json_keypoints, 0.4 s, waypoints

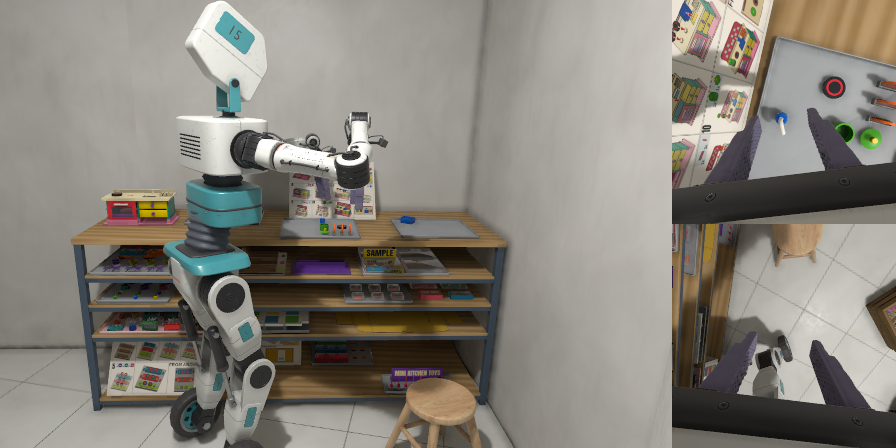R 352 -328 240, 0 0 -100, -48 -88 0, 70. L 648 236 135, 25 -5 -97, -21 -98 -1, 62. Base. Camera -630 -1461 565, 60 76 -26, 79 -62 2
{"right": {"points": [351.9, -327.8, 360.0, 373.8, -288.1, 240.1, 330.3, -367.2, 240.0]}, "left": {"points": [617.7, 241.4, 251.5, 639.1, 195.8, 135.2, 656.1, 275.7, 135.7]}, "base": [0.0, 0.0, 0.000]}

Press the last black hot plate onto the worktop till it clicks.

{"right": {"points": [351.9, -327.8, 360.0, 373.8, -288.0, 240.1, 330.2, -367.1, 239.9]}, "left": {"points": [624.2, 119.9, 166.1, 655.2, 76.3, 51.2, 663.6, 157.5, 51.6]}}
